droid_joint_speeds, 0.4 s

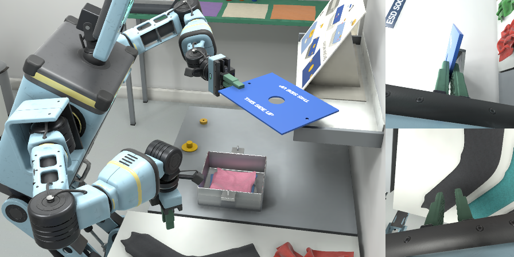R joints 126 73 -97 133 -89 88 30, 375 -313 113, 0 0 -100, 49 -87 0, 20. L joints 140 36 -103 122 1 -34 16, 541 -29 368, 65 -76 -1, -1 0 -100, 5. Torso joints 385. Base. Camera 597 -1306 1041, -13 84 -53, 99 13 -2

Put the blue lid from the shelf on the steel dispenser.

[0.00, 0.00, 0.00, 0.00, 0.00, 0.00, 0.00, 0.82, -0.15, 0.37, 0.14, -0.05, -0.20, 0.88, 0.02, 1.00, 0.000, 0.000, 0.000, 0.000]
